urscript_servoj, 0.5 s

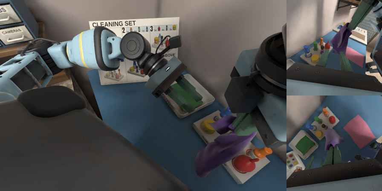R joints 147 16 -86 114 113 -101 157, 363 -42 278, 12 -18 -98, -85 -53 -1, 2. L joints 95 54 -65 123 120 -44 -43, 416 50 216, -6 -92 -38, -100 7 -1, 35. Torso joints 369. Base. Head 36 52. Camera 188 44 484, 50 36 -79, 59 -81 0
servoj([2.5581, 0.2723, -1.4971, 1.9955, 1.9712, -1.7580, 2.7424]) # right
rq_move(251) # right
servoj([1.6541, 0.9347, -1.1354, 2.1470, 2.0889, -0.7654, -0.7510]) # left
rq_move(173) # left
set_torso([0.369])
set_base([0.000, 0.000, 0.0000])
set_head([0.6287, 0.9078])

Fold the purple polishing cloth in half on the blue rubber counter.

servoj([2.5961, 0.2770, -1.5407, 1.9890, 2.0015, -1.7269, 2.7868]) # right
rq_move(255) # right
servoj([1.6613, 0.9219, -1.1521, 2.1556, 2.0688, -0.7384, -0.7306]) # left
set_head([0.6272, 0.9079])
